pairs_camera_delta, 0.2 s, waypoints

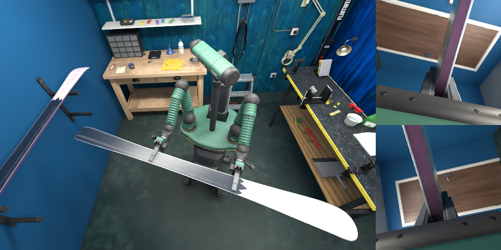R -222 217 1044, -36 73 -58, 4 64 77, 17. L 244 343 912, -36 73 -58, -5 -64 -77, 14. Base. Camera 1176, -5 -64 -77

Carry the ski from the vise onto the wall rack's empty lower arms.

R: position x=+0 y=-3 z=-1 rotation rx=-0.2 ry=+0.4 rz=-0.1 grip=-17 | L: position x=+1 y=-3 z=-1 rotation rx=-0.3 ry=-0.2 rz=+0.0 grip=-14 | base forward=+13 left=-4 turn_left=-6.9
